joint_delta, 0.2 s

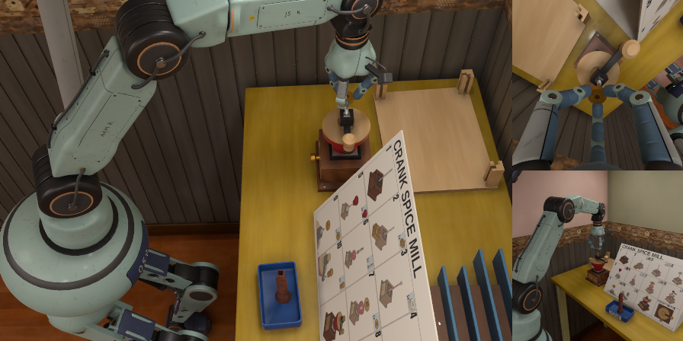R joints -26 23 68 -4 79 -169, 493 235 1040, -1 0 -100, -96 -27 1, 23, tips 0 -19 146, 16 9 146, -18 10 146. Torso joints 184. Base. Camera 484 -588 1925, -14 57 -81, 99 12 -8

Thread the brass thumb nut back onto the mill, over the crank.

R505500516500484481486t500518491i477487485m524486485
